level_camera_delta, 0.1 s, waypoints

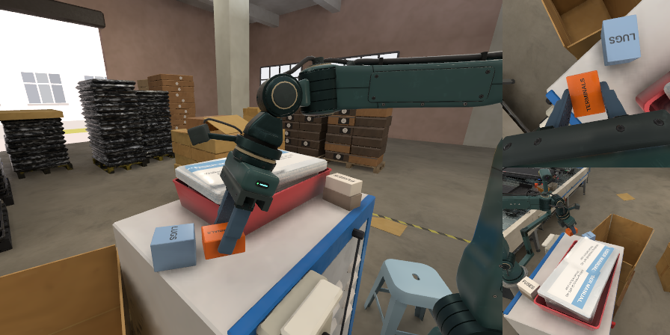R -43 201 302, -37 92 -12, -31 0 95, 44. Camera 1412, 0 29 96, 100 0 0

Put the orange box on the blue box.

R460470520500500499490
